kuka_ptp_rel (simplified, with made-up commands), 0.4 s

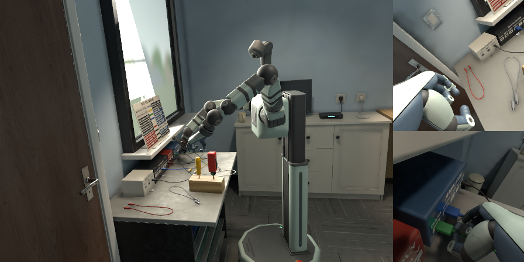R joints 93 12 24 57 55 0 89, 617 -373 43, 55 -7 -83, -35 -92 -16, 0, tips 13 30 91, 16 44 92, 6 37 53, -8 36 47. L joints 169 34 -22 107 -7 -25 -39, 476 383 306, -3 -17 -99, -99 16 0, 13, tips 14 -21 91, 14 -58 92, 6 -37 62, -8 -34 56. Torso joints 735. Base. Camera 470 1653 739, 0 -97 -25, -100 2 -8

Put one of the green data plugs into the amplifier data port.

R: PTP_REL {A1 1.21, A2 0.90, A3 0.49, A4 3.72, A5 0.37, A6 2.00, A7 1.56}
R: GRIP(4.6)
R: SET_thumb({thumb_x -1.0, thumb_y -16.6, thumb_z 5.7})
R: SET_index({index_x -3.0, index_y 21.3, index_z 5.6})
R: SET_middle({middle_x 0.0, middle_y -1.0, middle_z 6.6})
R: SET_ring({ring_x 0.0, ring_y -2.1, ring_z 7.6})
L: PTP_REL {A1 0.83, A2 -0.02, A3 -0.58, A4 0.60, A5 -0.05, A6 0.05, A7 -0.26}
L: GRIP(14.1)
SET_base({forward 0.3, left -0.1, turn_left 0.03})
